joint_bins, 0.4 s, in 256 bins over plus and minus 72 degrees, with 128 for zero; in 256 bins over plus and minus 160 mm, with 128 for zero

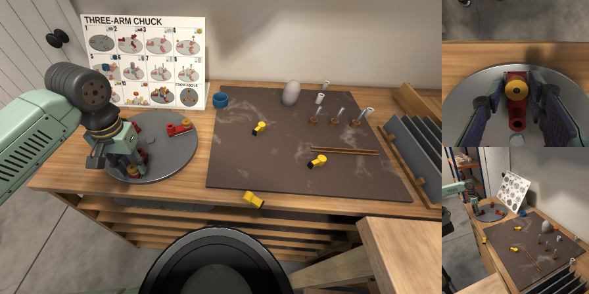R joints -100 96 72 127 74 100 159, 524 214 909, 1 0 -100, 15 99 0, 36. Torso joints 613. Camera 232 -5 1337, 63 -4 -78, -6 -100 0

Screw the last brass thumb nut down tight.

126 134 131 128 125 122 88 76 128
